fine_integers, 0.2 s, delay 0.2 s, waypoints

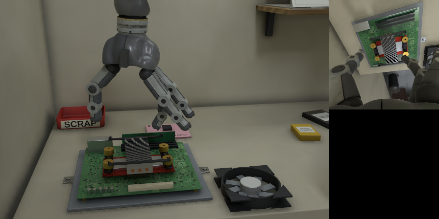R 626 175 140, 7 3 -100, -91 -41 -8, 108, tips 0 -71 176, 30 124 157, 0 60 178, -30 121 160. Base. Camera 202 707 398, 50 -80 -34, -85 -53 0
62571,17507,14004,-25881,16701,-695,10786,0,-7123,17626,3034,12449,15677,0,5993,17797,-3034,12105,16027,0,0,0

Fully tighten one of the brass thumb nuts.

64230,17933,14008,-25066,19469,241,7770,0,-5759,17587,3034,12496,15637,0,4061,17802,-3034,12506,15653,0,0,1
